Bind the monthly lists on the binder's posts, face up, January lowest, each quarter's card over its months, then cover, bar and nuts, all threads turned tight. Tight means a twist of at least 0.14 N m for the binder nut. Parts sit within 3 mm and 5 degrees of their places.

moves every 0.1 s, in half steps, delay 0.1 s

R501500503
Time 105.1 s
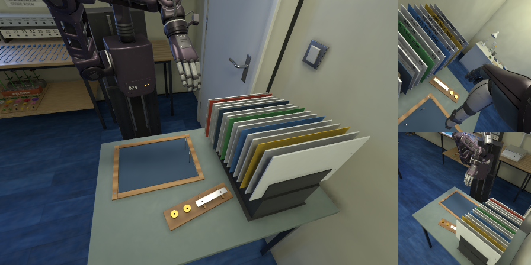C544 R494565374500600500549500413081t513490603i518589604m503590605r489590602l476588586e414518392

R501496503
R501486503e500486500
R502472501e500472500
R502460501e500460500
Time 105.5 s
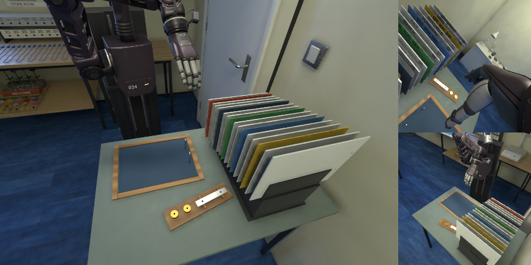C544 R494563374500600500549500413081t513490603i518589604m503590605r489590602l476588586e414518392

R499450502e500456500
R499446502e500454500
R501448503e500454500
R501454503e500454500
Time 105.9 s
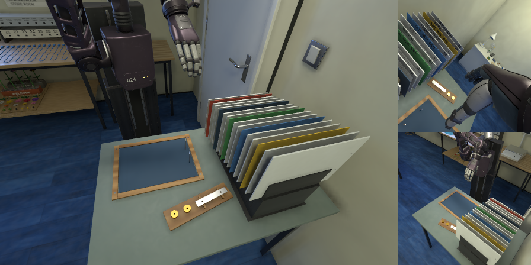C544 R494553374500600500549500413081t513490603i518589604m503590605r489590602l476588586e414509392

R501456503e500454500
R500454500e500454500
R500454500e500454500
R501454503e500456500
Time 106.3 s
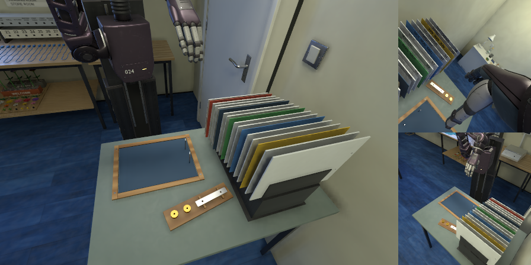C544 R494543374500600500549500413081t513490603i518589604m503590605r489590602l476588586e414499392

R501458503e500456500
R501458503e500456500
R502456501e500456500
R502458501e500456500
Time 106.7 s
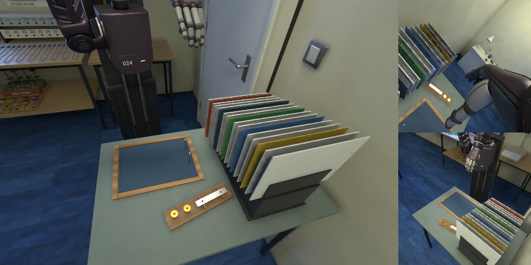C544 R494535374500600500549500413081t513490603i518589604m503590605r489590602l476588586e414490392

R501468503e501456498
R501482503e501470498
hold
hold
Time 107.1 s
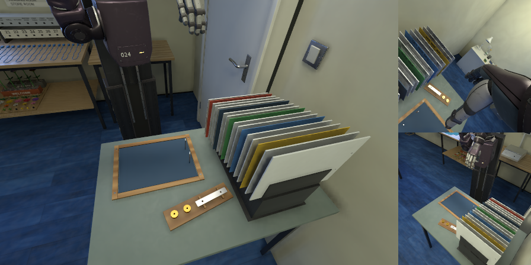C544 R494529374500600500549500413081t513490603i518589604m503590605r489590602l476588586e414482392

hold
hold
hold
B501500507
R499498502 B503501521
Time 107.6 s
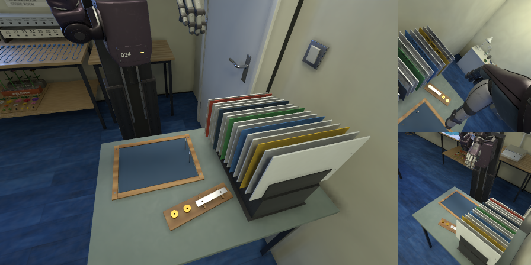C544 R494529374500600500549500413081t513490603i518589604m503590605r489590602l476588586e414482392

B506503537
B508504550
B509505561
B510505567
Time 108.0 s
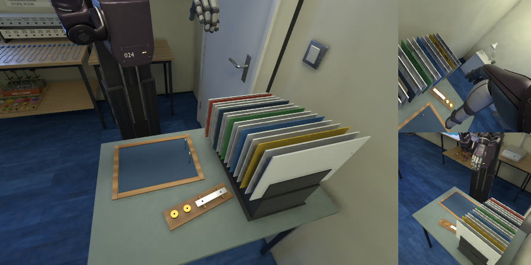C544 R504529380500600500557500418081t513490603i518589604m503590605r489590602l476588586e423482390

B510505570
B510505568
B509505562
B508504552
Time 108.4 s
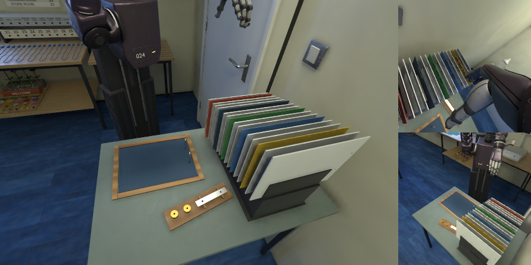C544 R524529396500600500573500431081t513490603i518589604m503590605r489590602l476588586e442482390

B506503540
B504502525
B501501510
hold
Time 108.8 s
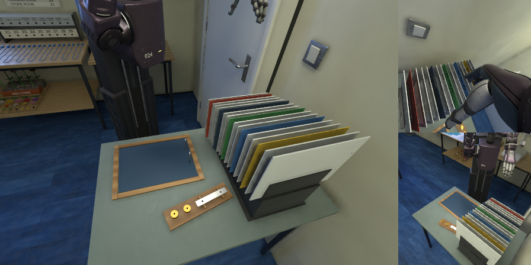C544 R535529408500600500581500441081t513490603i518589604m503590605r489590602l476588586e454482391

R497498503
hold
hold
hold
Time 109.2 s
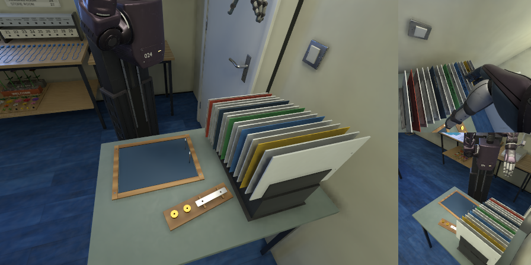C544 R534529408500600500581500441081t513490603i518589604m503590605r489590602l476588586e454482391

R497512503503500503500
R483548504511498516500
R465594506522496534500
R450618511529494543500e532548436
